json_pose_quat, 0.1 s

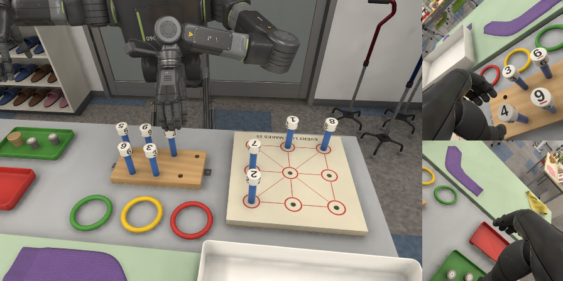R 410 -337 302, 0 0 -100, 100 0 0, 96, tips 15 -12 123, 21 106 124, 4 106 125, -13 107 122, -28 104 102. L 489 47 163, 0 1 -100, -100 0 0, 46, tips 13 -17 124, 21 -78 126, 3 -78 125, -12 -78 122, -27 -80 109. Camera 1120 171 661, -74 -2 -68, 1 100 -4
{"right": {"position": [0.410, -0.337, 0.302], "rotation": [0.001, -0.707, -0.707, 0.001], "gripper": 0.096, "thumb": [0.015, -0.012, 0.123], "index": [0.021, 0.106, 0.124], "middle": [0.004, 0.106, 0.125], "ring": [-0.013, 0.107, 0.122], "little": [-0.028, 0.104, 0.102]}, "left": {"position": [0.489, 0.047, 0.163], "rotation": [0.002, -0.707, 0.707, 0.003], "gripper": 0.046, "thumb": [0.013, -0.017, 0.124], "index": [0.021, -0.078, 0.126], "middle": [0.003, -0.078, 0.125], "ring": [-0.012, -0.078, 0.122], "little": [-0.027, -0.080, 0.109]}}

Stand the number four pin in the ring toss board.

{"right": {"position": [0.410, -0.336, 0.302], "rotation": [0.000, -0.707, -0.707, 0.001]}, "left": {"position": [0.489, 0.040, 0.136], "rotation": [0.001, -0.707, 0.708, 0.002], "little": [-0.028, -0.080, 0.109]}}
